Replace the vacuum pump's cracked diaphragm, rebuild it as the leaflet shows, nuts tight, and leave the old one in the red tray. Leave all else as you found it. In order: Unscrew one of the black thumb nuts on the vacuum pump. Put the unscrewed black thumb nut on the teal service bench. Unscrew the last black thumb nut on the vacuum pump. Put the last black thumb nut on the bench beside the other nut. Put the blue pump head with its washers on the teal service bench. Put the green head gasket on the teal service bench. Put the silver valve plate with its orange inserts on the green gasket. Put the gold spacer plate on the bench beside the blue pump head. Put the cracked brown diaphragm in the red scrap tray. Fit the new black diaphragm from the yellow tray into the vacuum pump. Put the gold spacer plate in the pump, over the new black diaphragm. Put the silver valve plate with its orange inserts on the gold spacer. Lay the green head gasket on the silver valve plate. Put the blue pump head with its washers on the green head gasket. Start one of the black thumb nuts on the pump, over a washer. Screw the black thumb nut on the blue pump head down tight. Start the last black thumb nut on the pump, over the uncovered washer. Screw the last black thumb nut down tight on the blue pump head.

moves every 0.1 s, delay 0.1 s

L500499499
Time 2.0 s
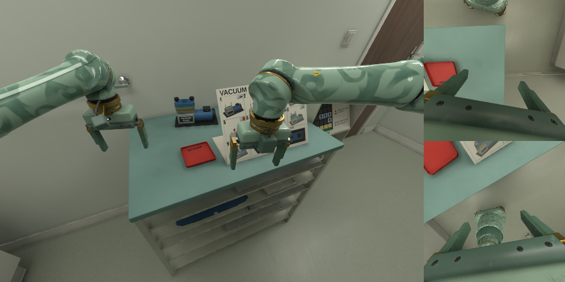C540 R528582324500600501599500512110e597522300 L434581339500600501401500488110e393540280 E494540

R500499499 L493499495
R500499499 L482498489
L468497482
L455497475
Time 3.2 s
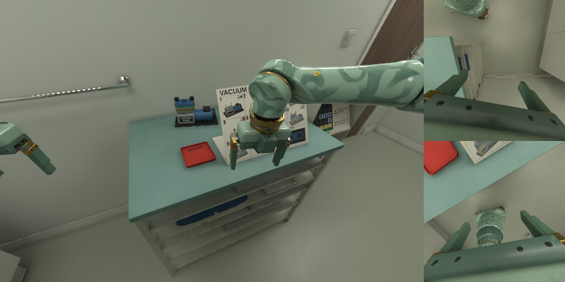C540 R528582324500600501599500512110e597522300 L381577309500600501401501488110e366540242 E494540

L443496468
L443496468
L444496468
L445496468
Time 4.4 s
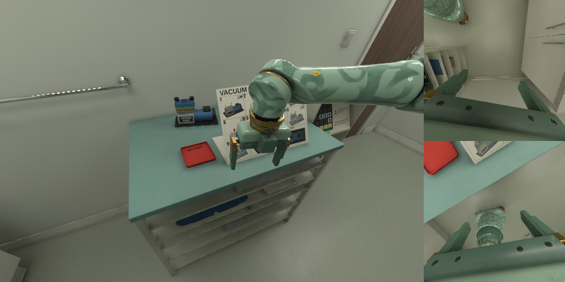C540 R528582324500600501599500512110e597522300 L328574278500600501401501488110e363540217 E494540

hold
hold
B501499498
B504498495
B507496492
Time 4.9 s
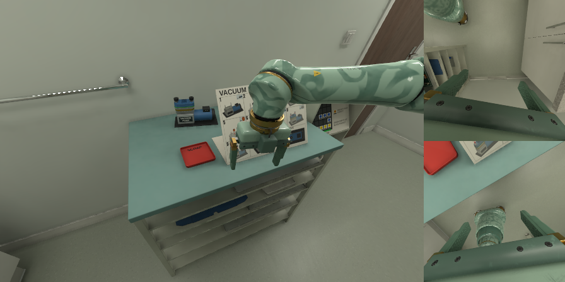C540 R528582324500600501599500512110e597522300 L328574278500600501401500488110e363540217 E494540

L500500501 B509494489
B511493486
B513491483
B515489481
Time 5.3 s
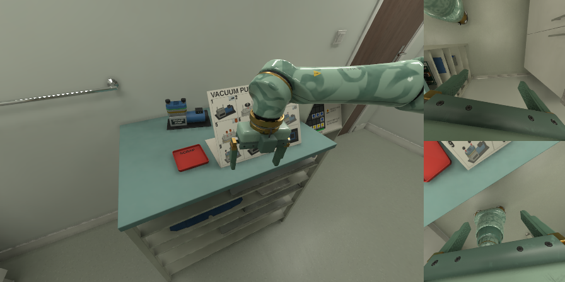C540 R528582324500600501599500512110e596522300 L328574278500600501401500488110e362540216 E494540

B517488478
B520487475
B522486474
B523485472
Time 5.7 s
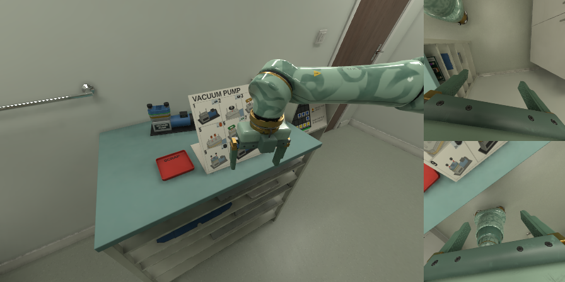C540 R528582324500600501599500512110e595522299 L328574278500600501401500488110e362540215 E494540

B524484469
B525483468
B526482467
B527481465
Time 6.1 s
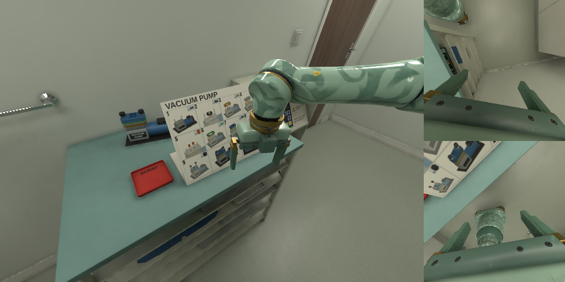C540 R528582324500600501599500512110e595522299 L328574278500600501401500488110e362540214 E494540

B528481464
B528481464
B528481464
B529481464
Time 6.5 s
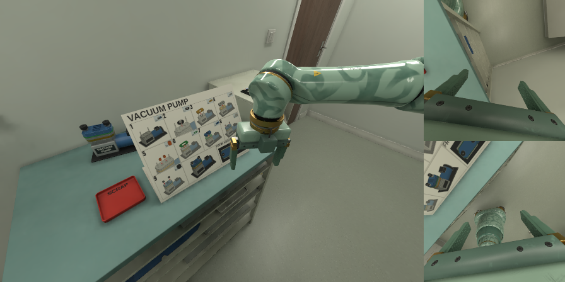C540 R528582324500600501599500512110e597522300 L328574278500600501401500488110e363540217 E494540

B529481465
B527481466
B527481466
B526482467
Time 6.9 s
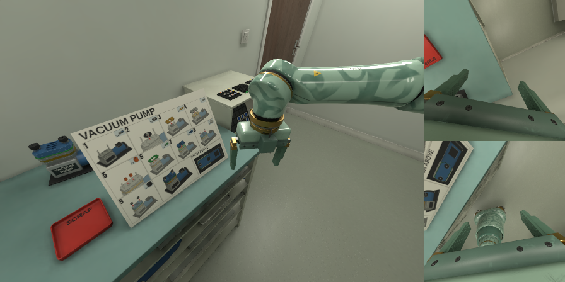C540 R528582324500600501599500512110e595522299 L328574278500600501401500488110e362540214 E494540

B525483468
B523484470
L500499499 B521486473
B520487474
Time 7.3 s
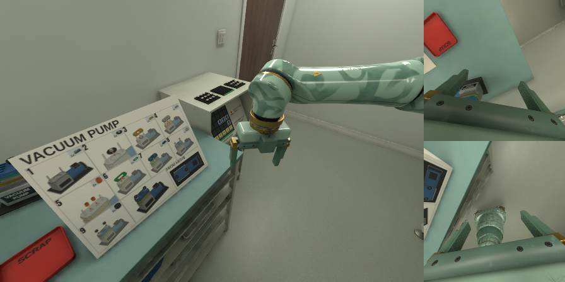C540 R528582323500600501599500512110e595522299 L328574278500600501401500488110e362540214 E494540

B519488477
B517489479
B514490482
B512492485
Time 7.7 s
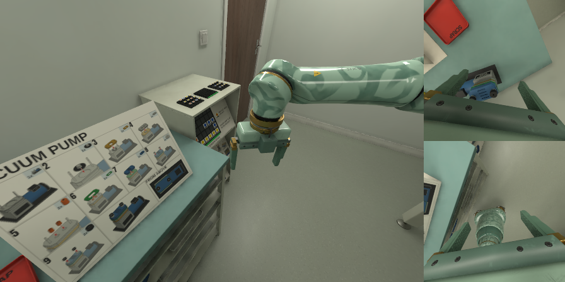C540 R528582323500600501599500512110e596522299 L328574278500600501401500488110e362540215 E494540

B510494488
B507495491
B505496494
hold
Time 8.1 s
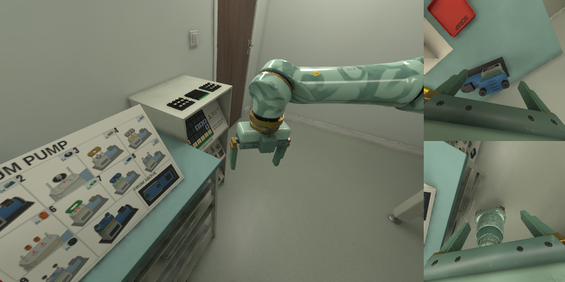C540 R528582323500600501599500512110e597522299 L328574278500600501401500488110e362540216 E494540

hold
hold
L496501501500510500460
L492503504500521500460
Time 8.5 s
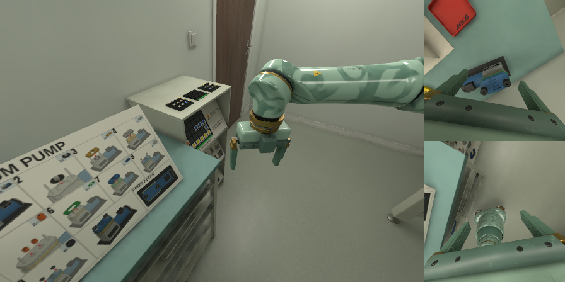C540 R528582324500600501599500512110e597522300 L328574278500600501401500490110e363540217 E494540

L489504506500533500460
L488505506500543500463
L489505505500548500500
L489504505500550500500
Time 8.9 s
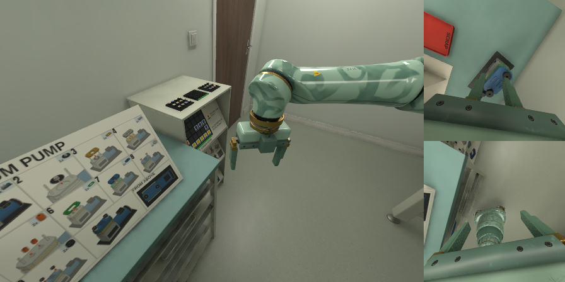C540 R528582324500600501599500512110e597522300 L323576280501600501410500543036e363540222 E494540

L489503505500551500500
L489504505500550500500
L489504505501548500500
L488504505501544501500
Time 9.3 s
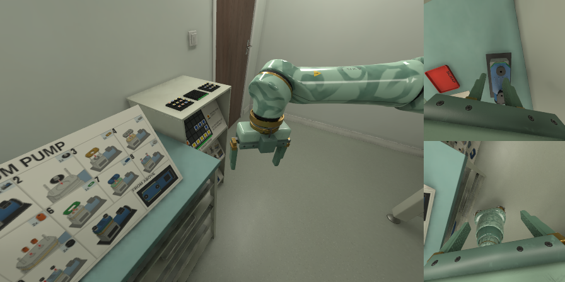C540 R528582324500600501599500512110e597522300 L318578282501600500465500593036e363541229 E494540

L489504504500533501500
L492503504500522501500
L496501503500511501500
L499500500500503500500
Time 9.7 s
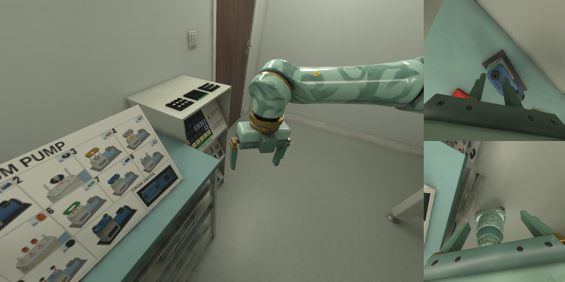C540 R528582324500600501599500512110e597522300 L314580284500600500508500600036e364542235 E494540

hold
hold
L500499500
hold
hold
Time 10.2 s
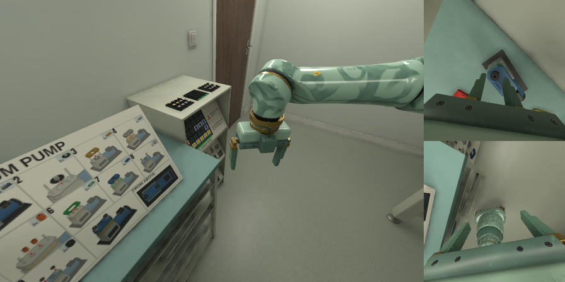C540 R528582324500600501599500512110e597522300 L313580284501600500509500600036e364542236 E494540

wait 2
E502500
E515499
E541496
E573494
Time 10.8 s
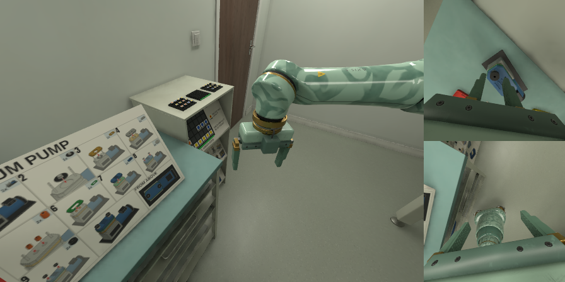C540 R532582323500600501600500509110e599522296 L315580290500600500512500599036e365542241 E496539

E604491
E630489
E646487
E651487
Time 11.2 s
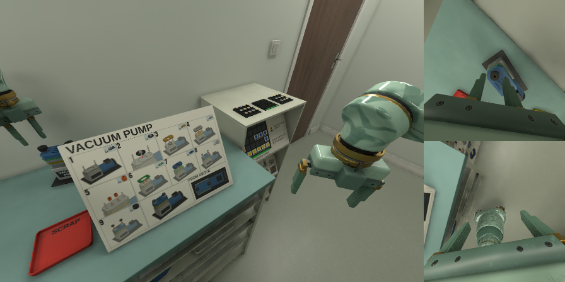C537 R570583299500600501593500464110e619523246 L362581365500600500555500584036e384543298 E522537

E645488
E629489
E602491
E568494
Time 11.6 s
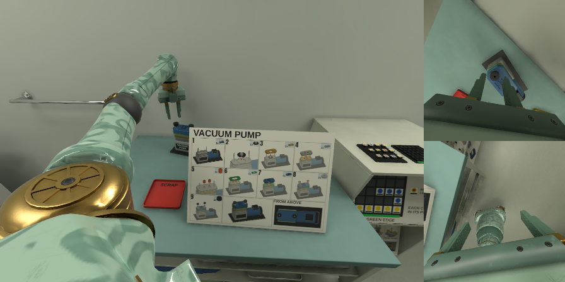C534 R600585240501600501551500414110e606524168 L476582421500600499595500532036e453544355 E560534

hold
hold
hold
hold
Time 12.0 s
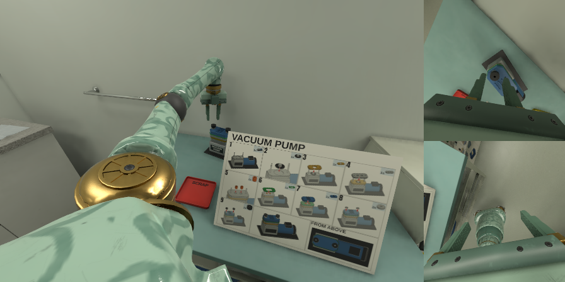C533 R600585228501600501540500409110e598524155 L500582422500600499598500520036e469545359 E567533

hold
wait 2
L501510498501497500500
L502520495502494500500
L501521495
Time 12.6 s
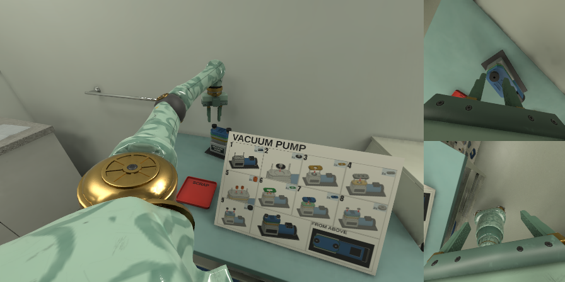C533 R600585228501600501540500408110e597524155 L501586422500600501597500523036e468545360 E567533

L500517497500498499500
L500510499
hold
hold
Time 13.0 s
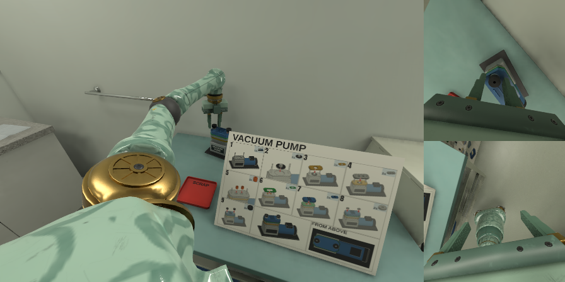C533 R600585228501600501540500408110e597524155 L502592421500600501597499526036e464547359 E567533

L500499499500500500478
hold
hold
hold
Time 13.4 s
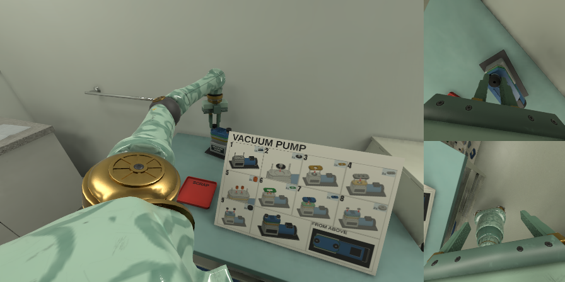C533 R600585228501600501540500408110e597524155 L502592421500600501597499526023e464547359 E567533

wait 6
L500499499500477500500
L500499499501454500500
L500499499501446500500
L499499499501445499500e497495501
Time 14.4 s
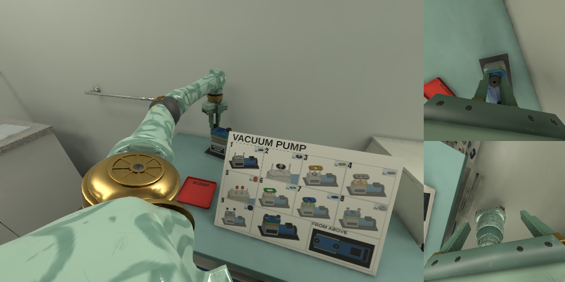C533 R600585228501600501540500408110e597524155 L502592421500600501576499565023e464547359 E567533

L499499499501444499500
L499499499500445499500
L499499499500445499500
L499499499501445499500
